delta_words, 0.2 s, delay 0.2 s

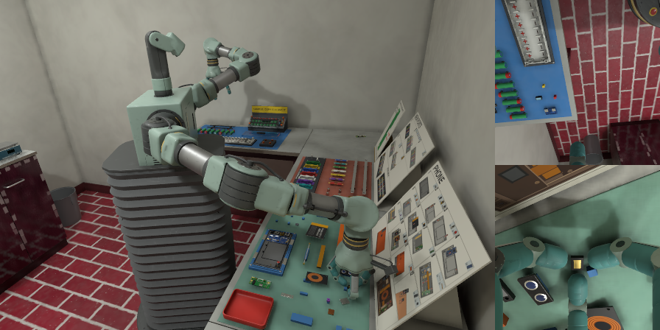R 233 647 595, 0 100 0, -95 0 -32, 20, tips 0 -18 133, 16 9 133, -15 9 132. L -191 327 1656, 0 100 0, 4 0 -100, 142, tips 0 82 147, 71 -41 147, -71 -41 147. Base. Camera 1450, -3 42 91, 100 6 0

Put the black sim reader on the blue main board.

R right 0 close 9t500505500i496498500m503498501 L right 0 B500500500
